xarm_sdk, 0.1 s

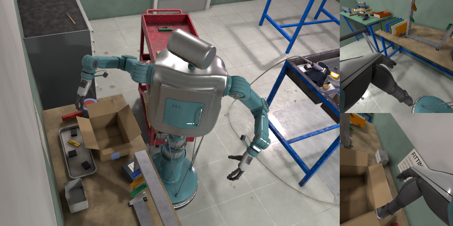R 104 -523 296, 0 6 -100, 94 -33 -2, 96, tips 15 -11 123, 21 104 125, 4 105 125. L 300 291 169, -17 -57 -81, -98 0 21, 96, tips 15 12 123, 21 -106 124, 4 -106 125. Base. Camera 1226 -86 1526, -68 1 -73, -10 99 11
right.set_servo_cartesian([104.4, -522.6, 296.2, -179.0, -3.6, 70.6])
right.set_gripper_position(850)
right.move_thumb(15.2, -10.7, 123.5)
right.move_index(21.2, 104.2, 124.7)
right.move_middle(4.1, 105.0, 125.3)
left.set_servo_cartesian([299.9, 290.7, 168.9, 165.1, -33.5, -81.4])
left.set_gripper_position(850)
left.move_thumb(15.2, 12.0, 123.1)
left.move_index(21.2, -105.7, 124.2)
left.move_middle(4.1, -106.2, 125.3)
base.move(0.0, 0.0, 0.0)

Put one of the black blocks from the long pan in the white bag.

right.set_servo_cartesian([109.9, -546.6, 268.8, -179.2, -3.5, 74.3])
right.set_gripper_position(696)
right.move_thumb(15.2, 1.1, 124.0)
right.move_index(21.2, 91.8, 125.3)
right.move_middle(4.1, 92.6, 125.3)
left.set_servo_cartesian([300.4, 290.2, 168.8, 165.1, -33.5, -81.4])
left.move_thumb(15.1, 11.9, 123.1)
left.move_index(21.2, -105.6, 124.3)
left.move_middle(4.1, -106.1, 125.3)
base.move(-0.1, 0.2, 0.0)
